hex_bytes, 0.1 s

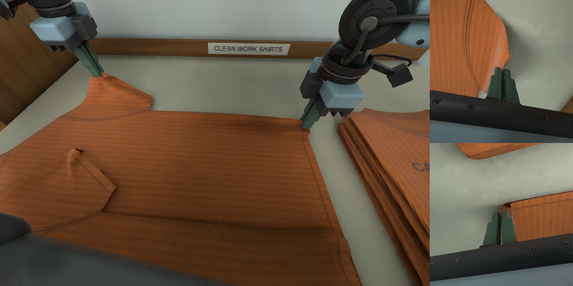R 210 275 281, 1 100 7, -4 7 -100, 5. L -294 219 403, 1 100 7, 5 -7 100, 4. Base. Head 12 52. Camera 1135, 0 78 62, 100 0 0

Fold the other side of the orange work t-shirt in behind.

7FE82A7D78277FE801F207FC7897807D48027FFF28800800800800800
